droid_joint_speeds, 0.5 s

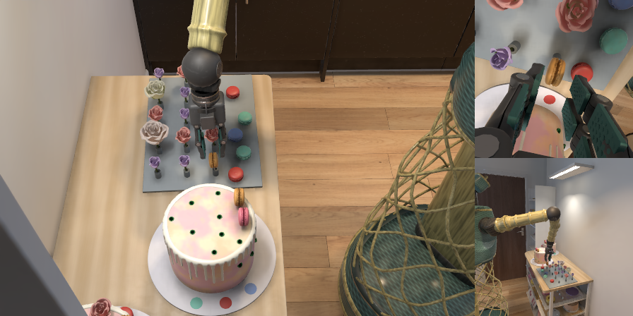R joints 128 61 15 116 -81 -38 -22, 591 -423 126, 6 18 -98, -85 53 5, 34. Torso joints 802. Camera 1009 277 1169, -34 -49 -80, -82 58 0

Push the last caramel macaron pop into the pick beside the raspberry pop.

[-0.21, -0.10, 0.03, -0.05, -0.15, 0.19, 0.15, 0.70, -0.001]
